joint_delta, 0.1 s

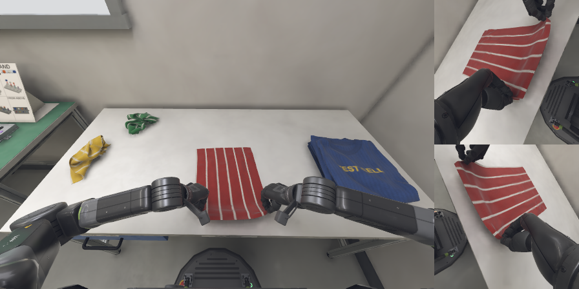R joints 38 66 -68 136 42 -63 39, 280 -189 854, -18 -8 -98, 81 55 -19, 0, tips 18 45 124, 19 56 126, 5 51 126, -12 47 122, -28 49 109. L joints 38 39 -70 132 32 -84 46, 282 65 853, -18 8 -98, -81 56 19, 0, tips 14 -37 125, 21 -50 126, 4 -48 126, -13 -47 122, -28 -49 109. Torso joints 335. Base. Head 0 47. Camera 76 -1 1426, 67 0 -74, 0 -100 0

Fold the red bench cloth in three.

R536499521472607496475500t502534480i501480491m500489494r500500500l500500500 L525508528481585511504500t502488496i499507497m500504498r500500500l500499500 B500500500
